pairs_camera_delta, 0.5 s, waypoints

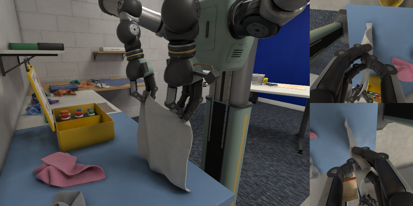R -27 -9 621, 24 94 25, 84 -33 43, 0, tips 0 -6 144, 23 -10 142, 0 9 149, -23 -9 142. L 76 22 460, 11 87 48, -84 34 -42, 0, tips 0 9 144, 23 11 141, 0 -6 148, -23 10 141. Base. Camera 412, 1 -96 -28

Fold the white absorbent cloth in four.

R: position x=-29 y=+30 z=-10 rotation rx=+0.0 ry=-0.1 rz=+0.5 thumb thumb_x=+0 thumb_y=+19 thumb_z=-11 index index_x=+0 index_y=+0 index_z=+0 middle middle_x=+0 middle_y=-20 middle_z=-9 ring ring_x=+0 ring_y=-1 ring_z=-1 | L: position x=-29 y=+31 z=-9 rotation rx=-0.3 ry=-0.2 rz=+0.4 thumb thumb_x=+0 thumb_y=-19 thumb_z=-11 index index_x=+0 index_y=+0 index_z=+0 middle middle_x=+0 middle_y=+18 middle_z=-8 ring ring_x=+0 ring_y=+1 ring_z=+0 | base forward=+0 left=+0 turn_left=+0.0
